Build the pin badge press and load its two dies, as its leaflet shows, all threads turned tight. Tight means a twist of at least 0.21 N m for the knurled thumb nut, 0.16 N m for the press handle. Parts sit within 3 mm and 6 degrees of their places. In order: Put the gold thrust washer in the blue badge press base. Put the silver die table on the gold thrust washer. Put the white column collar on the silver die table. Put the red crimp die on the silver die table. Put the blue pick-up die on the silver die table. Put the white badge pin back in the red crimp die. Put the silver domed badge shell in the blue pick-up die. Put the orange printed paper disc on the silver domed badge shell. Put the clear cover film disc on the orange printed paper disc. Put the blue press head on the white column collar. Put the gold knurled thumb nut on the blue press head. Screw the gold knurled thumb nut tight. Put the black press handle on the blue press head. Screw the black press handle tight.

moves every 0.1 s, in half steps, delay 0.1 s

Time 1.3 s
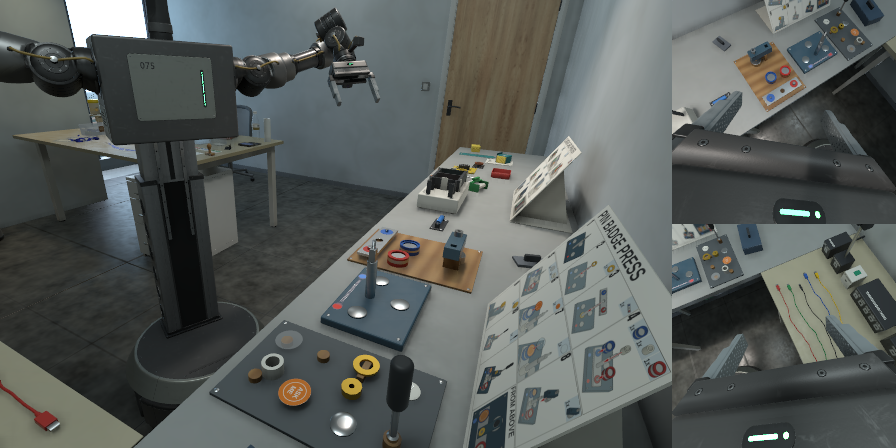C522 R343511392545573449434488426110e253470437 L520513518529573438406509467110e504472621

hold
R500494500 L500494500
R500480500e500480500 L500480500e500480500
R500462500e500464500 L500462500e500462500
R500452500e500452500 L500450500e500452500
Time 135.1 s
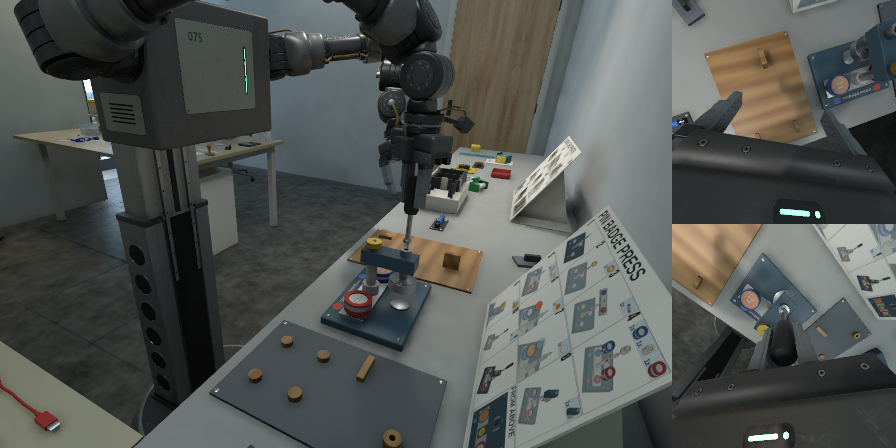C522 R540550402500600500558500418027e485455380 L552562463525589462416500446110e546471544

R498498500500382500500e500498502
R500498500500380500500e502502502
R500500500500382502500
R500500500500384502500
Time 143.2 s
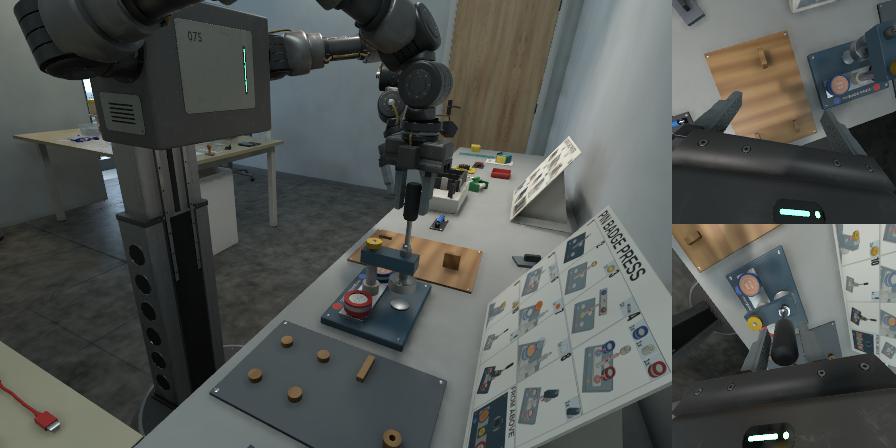C522 R539553402500600500585500448039e485457379 L552562463525589462416500446110e546471544

R500498500500388500500e500502500
R500500500500394500500
R500500500500432500500
R498498498500472500500
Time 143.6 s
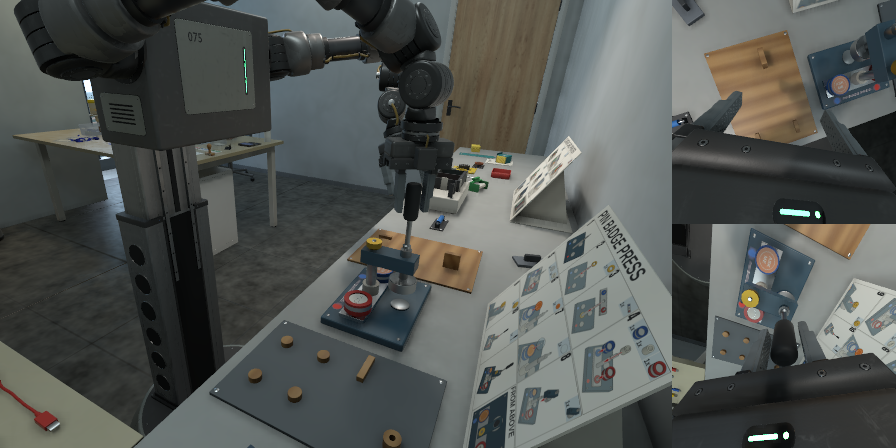C522 R539553402500600501597500522039e485457379 L552562463525589462416500446110e546471544

R498500500
R500500500500500500478
hold
hold
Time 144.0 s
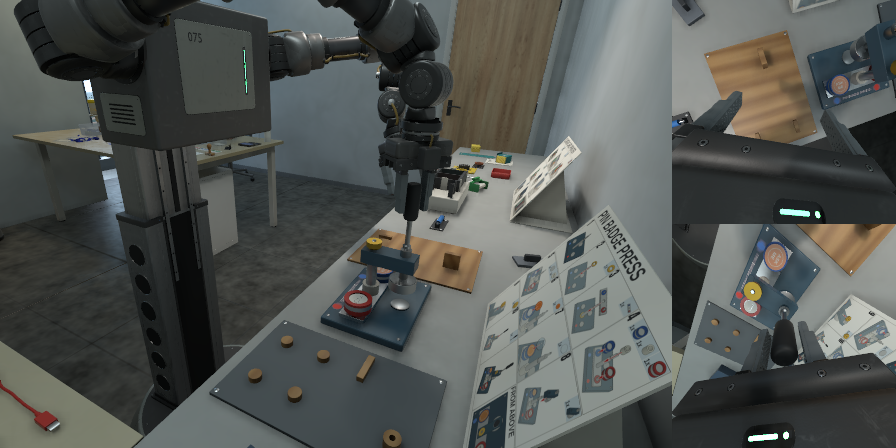C522 R539553402500600501594500534039e485456380 L552562463525589462416500446110e546471544

hold
R498500500500508500500
R498500500500544500500
R500500500500584500500
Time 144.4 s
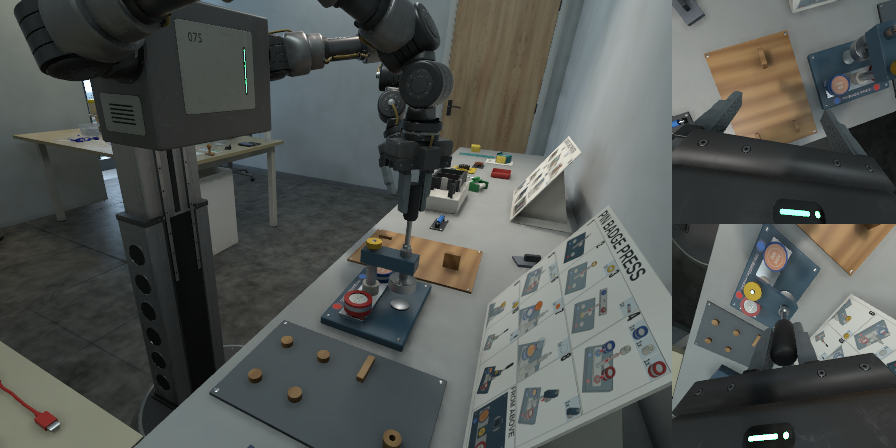C522 R539553402500600500594500533027e485456380 L552562463525589462416500446110e546471544

R500500500500608500500
R498500500500614500500
R498500500500612500500
R498500500500612500500
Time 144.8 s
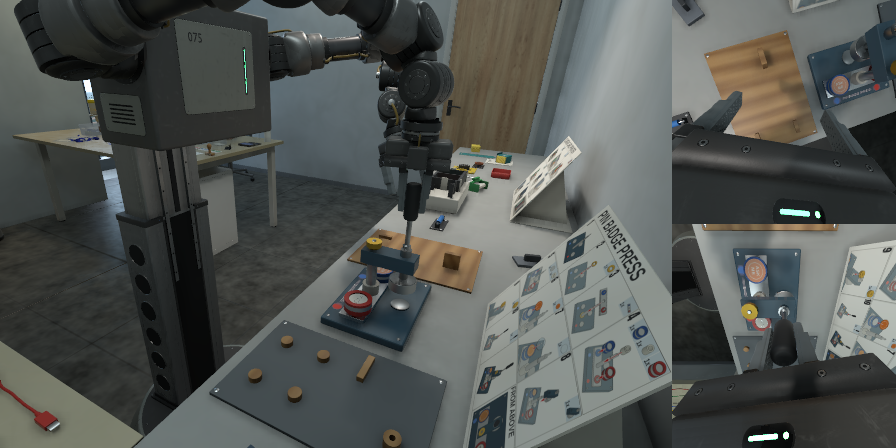C522 R539553402500600500594500467027e486461377 L552562463525589462416500446110e546471544

R498500500500612500500
R498500500500614500500e503516495
R498500500500614500500e502504502
R498500500500612500500e500500500
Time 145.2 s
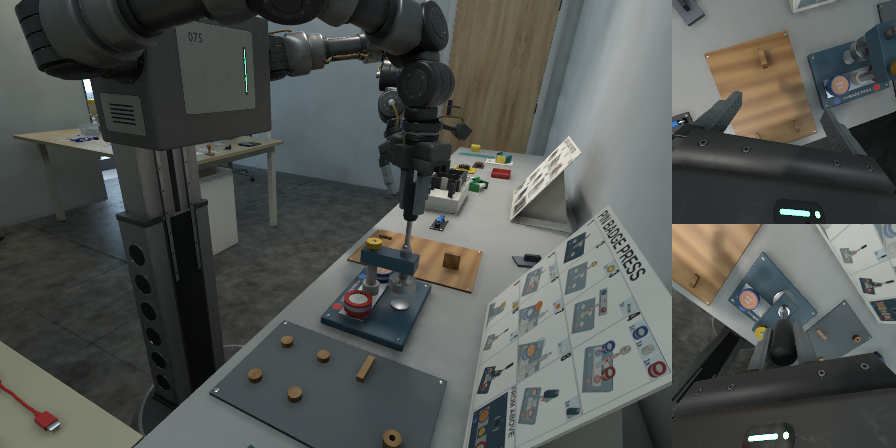C522 R539553402501600500542500409027e486465375 L552562463525589462416500446110e546471544

R498500500500612500500e500500500
R498500500502612500500e500500498
R498500500502612500500e499504496
R498500500502612500500e500500498
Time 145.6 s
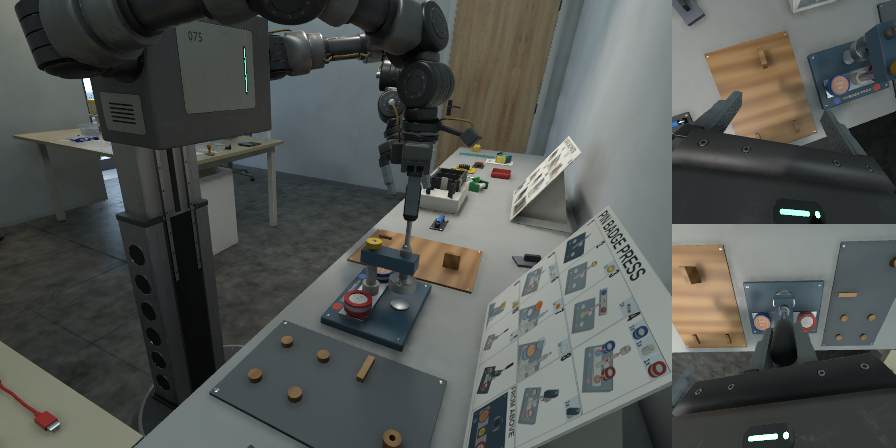C522 R539553401500600500465500406027e486465375 L552562463525589462416500445110e546471544

R498500500502612500500e500496500
R498500500502612500500
R498500500502612500500e499502496
R498500500502614500500e500498498
